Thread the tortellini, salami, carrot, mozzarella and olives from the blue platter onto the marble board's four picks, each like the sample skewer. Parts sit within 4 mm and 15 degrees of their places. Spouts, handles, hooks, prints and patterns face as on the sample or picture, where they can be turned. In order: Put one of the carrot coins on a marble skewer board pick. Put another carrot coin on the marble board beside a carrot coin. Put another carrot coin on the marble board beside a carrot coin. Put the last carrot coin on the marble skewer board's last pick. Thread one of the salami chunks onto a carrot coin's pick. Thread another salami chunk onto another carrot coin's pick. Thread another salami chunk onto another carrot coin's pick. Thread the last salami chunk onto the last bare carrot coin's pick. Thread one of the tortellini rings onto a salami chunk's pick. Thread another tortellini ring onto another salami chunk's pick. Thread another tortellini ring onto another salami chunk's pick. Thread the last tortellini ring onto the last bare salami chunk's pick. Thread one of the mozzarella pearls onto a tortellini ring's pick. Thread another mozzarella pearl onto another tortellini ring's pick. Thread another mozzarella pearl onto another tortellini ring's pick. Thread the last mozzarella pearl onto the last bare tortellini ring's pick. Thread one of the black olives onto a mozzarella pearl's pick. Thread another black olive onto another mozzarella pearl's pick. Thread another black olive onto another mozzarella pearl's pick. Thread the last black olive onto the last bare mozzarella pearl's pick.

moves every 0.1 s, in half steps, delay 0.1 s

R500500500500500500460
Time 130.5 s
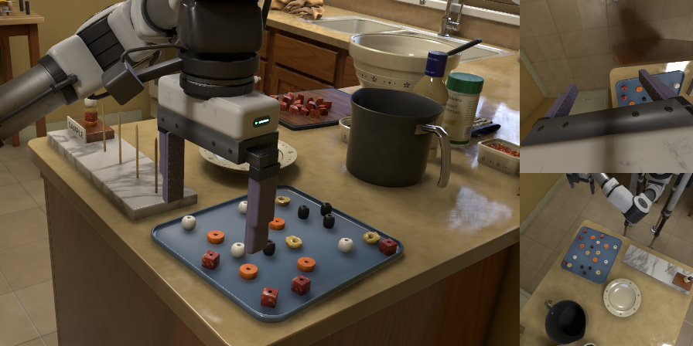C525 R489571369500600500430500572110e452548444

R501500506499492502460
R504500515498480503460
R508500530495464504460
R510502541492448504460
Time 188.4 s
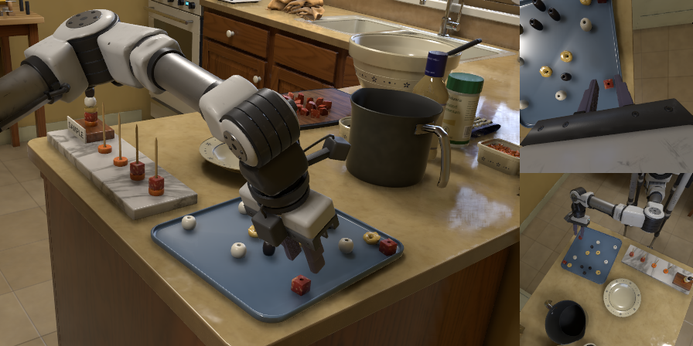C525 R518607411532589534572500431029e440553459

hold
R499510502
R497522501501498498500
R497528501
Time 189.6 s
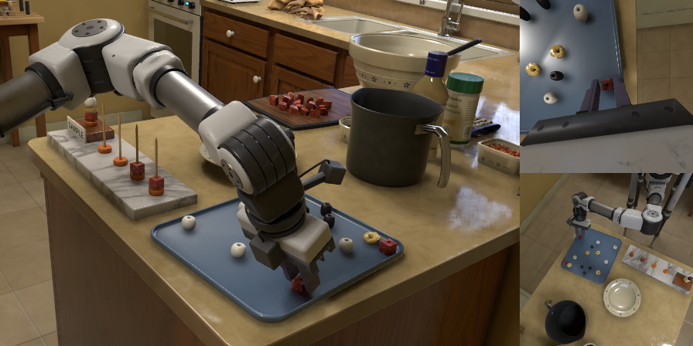C525 R518615411532588534573500431024e441557460

R500500500500500500495
hold
hold
R500480500
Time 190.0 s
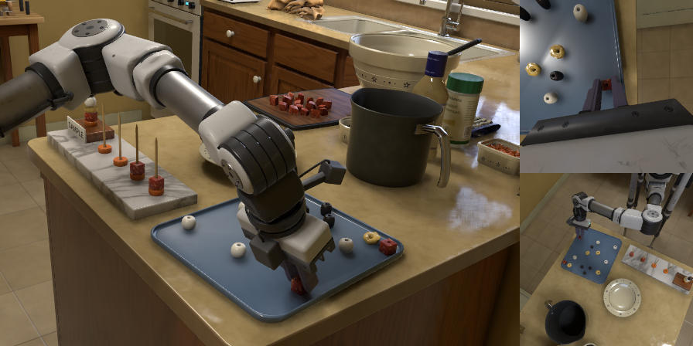C525 R518615411532588534573500431018e441557460

R498458503500500500495
R482442519
R464440538e450480526
R446444557500498500500e429484539
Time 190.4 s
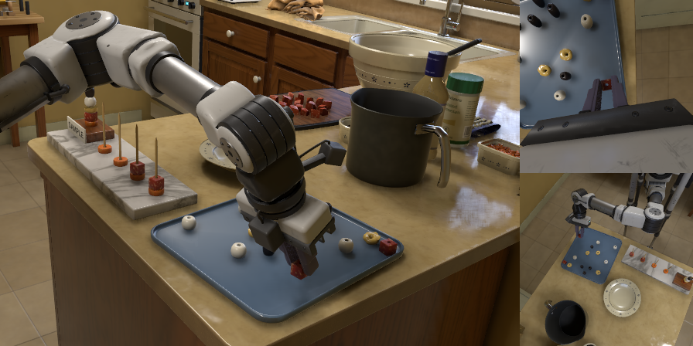C525 R517607412532588534573500431018e438553460

R433454568e414486543
R430460573e404492543
R427466574e400498540
R426470575502498501500e397504536
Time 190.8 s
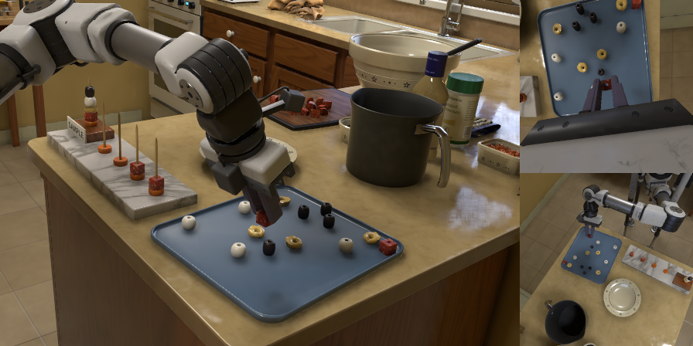C525 R503596426532588534573499432018e420550469

R425472577e396510531
R425474577500498500500
R425476577
R427478578500498500500
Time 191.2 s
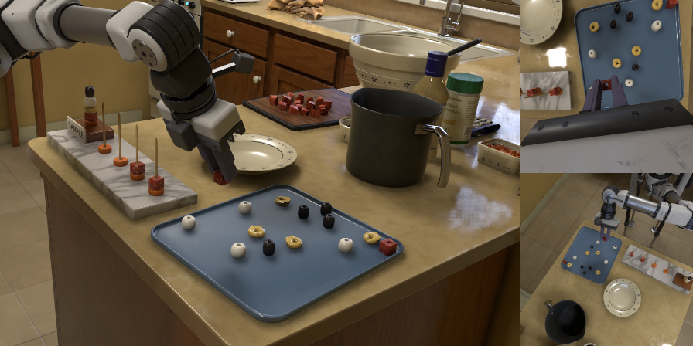C525 R487590442532588535574500432018e397553476

R427478578
R425480577
R425480577502498501500e407534497
R424482579e414538491
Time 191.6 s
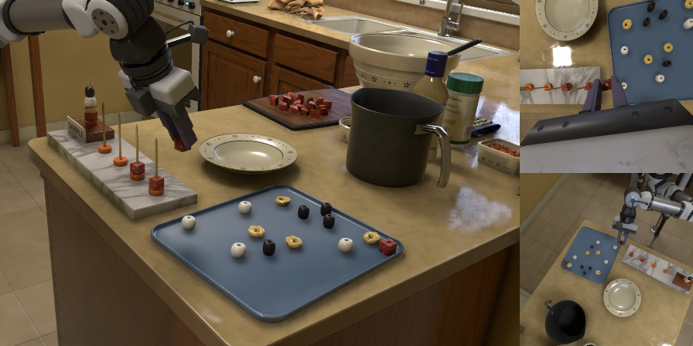C525 R473586457532588535574499433018e374558478

R424484579500498500500
R424488579
R425492577499498502500e412508466
R426496575e415502461
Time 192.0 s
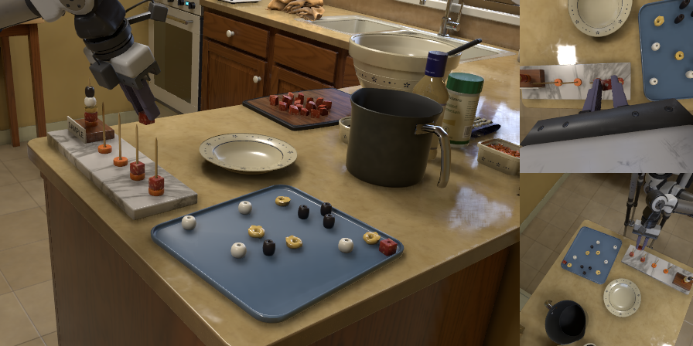C525 R454582476532588535575499434018e355567475

R430502570502498501500
R447508556
R467510538
R483506517
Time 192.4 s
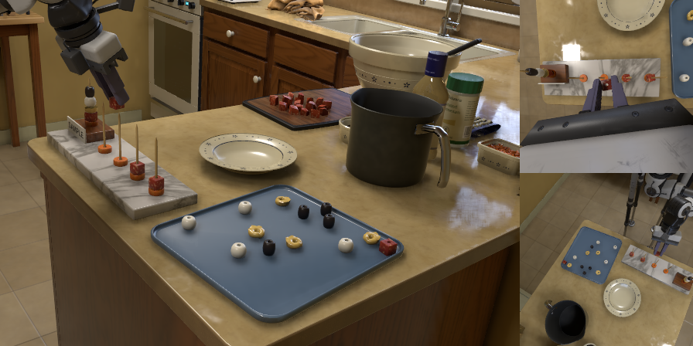C525 R440582491531588535575500434018e340570468

hold
hold
hold
R507502505500498500500
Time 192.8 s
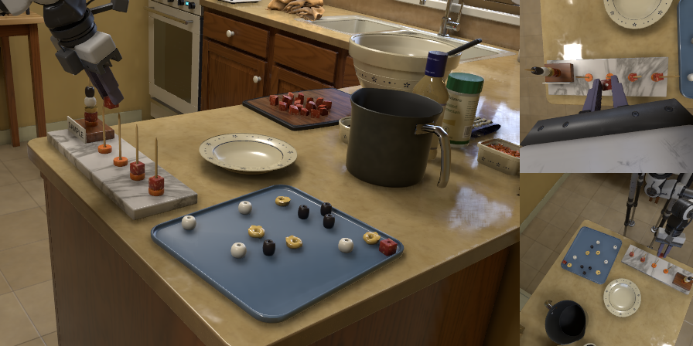C525 R438583493531588536576500434018e338571467

R512504511
R513506514
R509508511
R505510506
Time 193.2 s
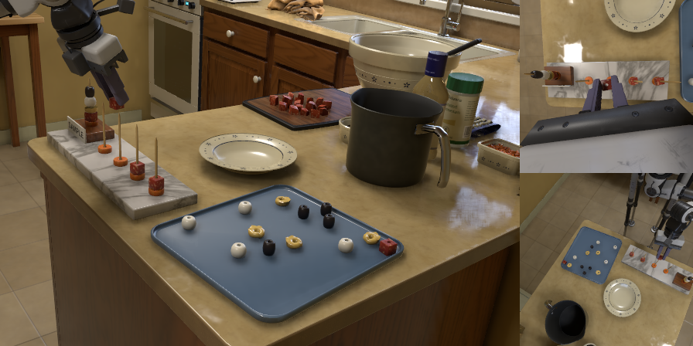C525 R440584495530588536576500435018e340571468

R503510502
R502514501
R500520500
R500532500
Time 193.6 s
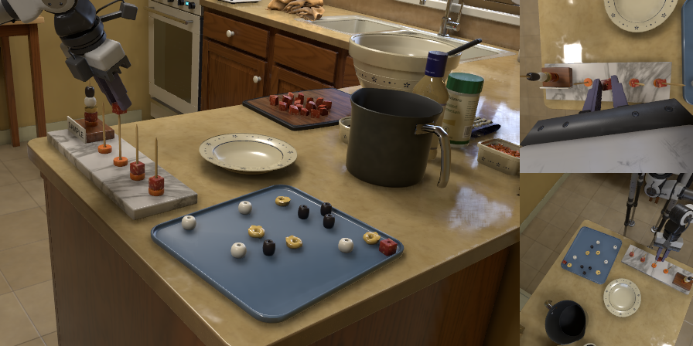C525 R440587496530588536576500435018e340572469

R500546500
R502556501
R502558501
R500558500
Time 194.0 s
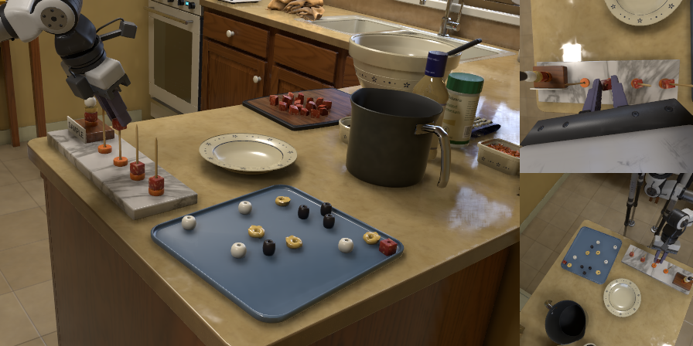C525 R440595496530588536576500435018e339577468

R502558501
R502558501
R501554503
R501542503
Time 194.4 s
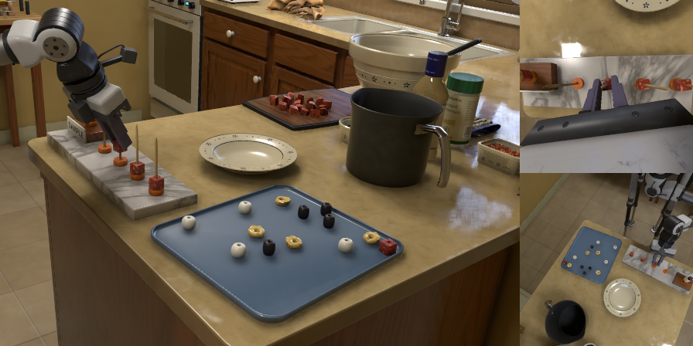C525 R440606496530588536576500435018e337582468

R502526501498500499511
R502508501
R500502500
hold
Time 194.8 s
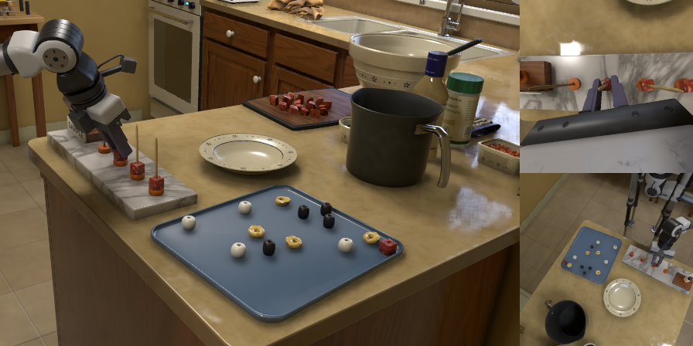C525 R440609496531588536576500435018e336585467

R501500503
hold
R500498500
hold
hold
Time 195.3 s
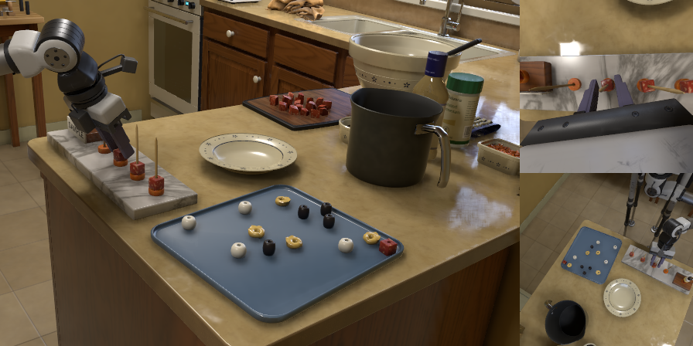C525 R440609496531588536576499435029e336585467

hold
R495484494
R490466486502498501500
R485450465
R486440447
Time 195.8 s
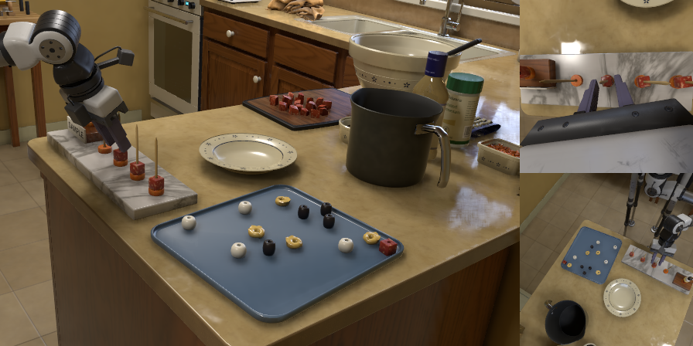C525 R439604494530588537577500436029e336583467

R507434437
R537436436
R567448442
R587460451497502501500e593442538
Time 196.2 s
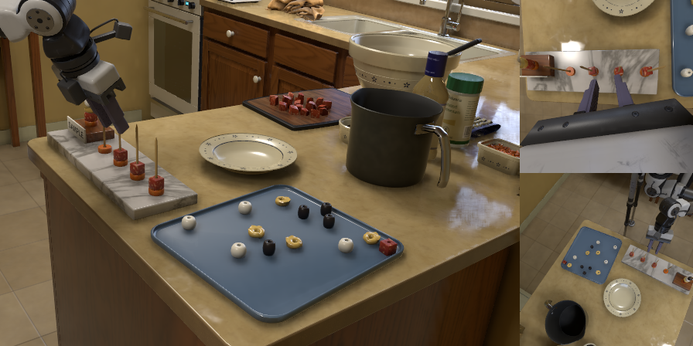C525 R443590481530588537577500436029e339572468

R599472462497506501500e603454537
R605480471500512500500
R609486473500528500500
R610490471501542498500
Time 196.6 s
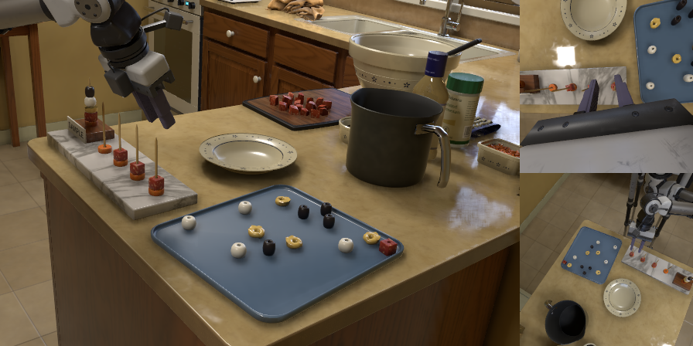C525 R465584473532588534572500431029e360561475

R611498470501552498500
R610506467500558500500
R610512464500564500500
R608516463499566497500
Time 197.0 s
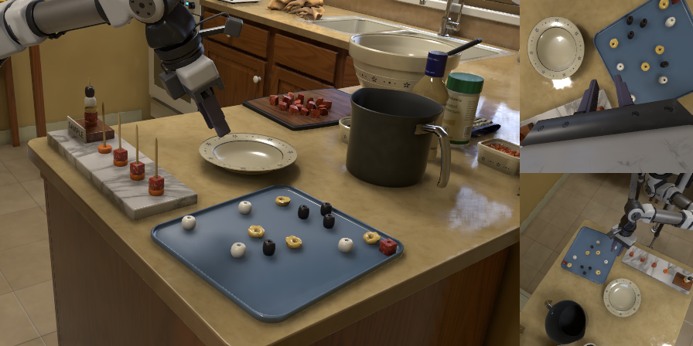C525 R488584465542589519540501408029e380562480

R605520461499568497500
R602526461501570498500
R599530459501570498500e599544493
R598532456498568499500e602546486
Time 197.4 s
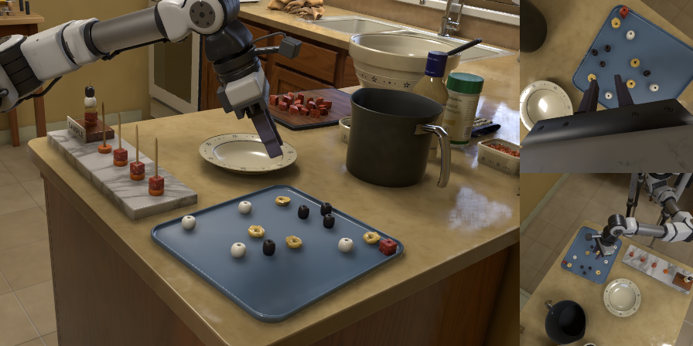C525 R511589457546589496490501401029e400569481

R597536455498566499500
R594538455501566498500
R591540456501562498500
R588542456500556500500
